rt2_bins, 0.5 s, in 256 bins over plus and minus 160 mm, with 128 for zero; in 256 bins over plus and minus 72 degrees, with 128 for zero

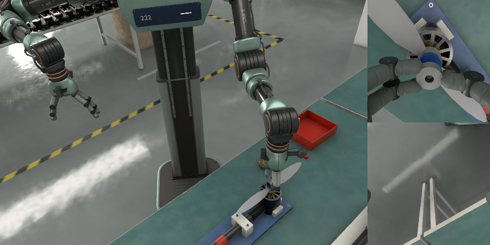R 322 -352 294, 0 0 -100, 0 100 0, 126, tips 0 -75 146, 12 74 147, -12 74 147. L 560 270 143, 0 0 -100, 99 -14 0, 17, tips 0 20 129, 12 -14 131, -12 -14 131. Base. Camera 1121 47 868, -77 -3 -64, 4 99 -10

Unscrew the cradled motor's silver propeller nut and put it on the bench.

0 128 128 128 128 128 128 0 128 128 128 128 128 128 128 128 128 99 142 141 128 127 89 251 128 128 128 128 129 127 128 129 128 128 128 128
